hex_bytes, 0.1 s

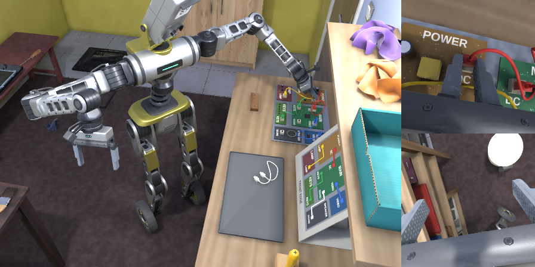R -321 827 703, 2 95 -31, -97 9 22, 110. L 591 1120 1406, 66 74 -13, -19 0 -98, 16. Base. Camera 1167, 0 70 71, 100 0 0

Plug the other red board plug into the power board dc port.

8008008008008008000007E37FF820800800800FFF800800800
